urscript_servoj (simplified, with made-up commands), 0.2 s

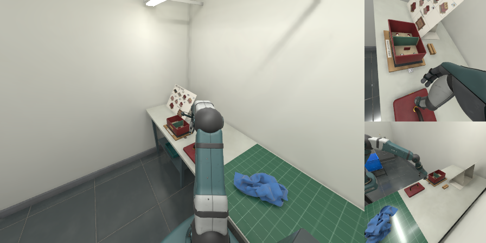R joints 34 35 82 45 22, 577 -319 141, -11 35 -93, 57 -75 -34, 37, tips 15 21 124, 24 73 125, 6 73 125. Torso joints 563. Base. Head -33 35. Camera 14 125 733, 69 -45 -57, -54 -84 0
servoj([0.5964, 0.6190, 1.4288, 0.7807, 0.3880])
rq_move(156)
set_thumb([0.015, 0.021, 0.124])
set_index([0.024, 0.073, 0.125])
set_middle([0.006, 0.073, 0.125])
set_torso([0.563])
set_base([0.000, 0.000, 0.0000])
set_head([-0.5745, 0.6048])

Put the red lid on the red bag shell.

servoj([0.6241, 0.5892, 1.4714, 0.8395, 0.5040])
rq_move(155)
set_base([0.000, 0.000, -0.0001])
